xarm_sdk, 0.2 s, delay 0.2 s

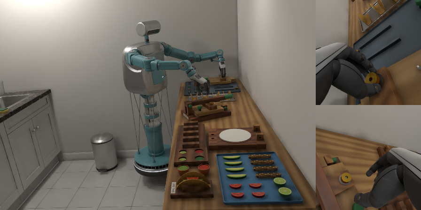R 703 -375 186, 4 16 -99, 97 -25 -1, 28, tips 14 17 124, 15 77 125, 6 43 74. L 545 471 89, 1 0 -100, -60 80 0, 21, tips 16 -26 125, 25 -61 126, 7 -63 125. Base. Camera 1432 -2074 734, -52 80 -31, 85 51 -11
right.set_servo_cartesian([702.6, -375.4, 186.2, -179.7, -9.5, 75.3])
right.set_gripper_position(252)
right.move_thumb(14.5, 16.9, 124.2)
right.move_index(14.8, 77.5, 125.4)
right.move_middle(6.2, 43.2, 73.7)
left.set_servo_cartesian([545.0, 471.0, 89.4, -179.7, 0.6, -143.3])
left.set_gripper_position(186)
left.move_thumb(15.8, -25.9, 124.7)
left.move_index(24.6, -60.8, 125.8)
left.move_middle(6.8, -63.0, 124.9)
base.move(0.0, 0.0, 0.0)

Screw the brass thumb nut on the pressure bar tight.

right.set_servo_cartesian([702.9, -375.1, 186.1, -179.7, -9.5, 75.3])
right.set_gripper_position(250)
right.move_thumb(14.6, 17.3, 124.2)
right.move_middle(6.2, 43.3, 73.9)
left.set_servo_cartesian([545.5, 470.7, 89.2, -179.6, 0.5, -146.1])
left.set_gripper_position(201)
left.move_thumb(15.7, -24.9, 124.7)
left.move_index(24.4, -61.8, 125.8)
left.move_middle(6.8, -63.9, 124.9)
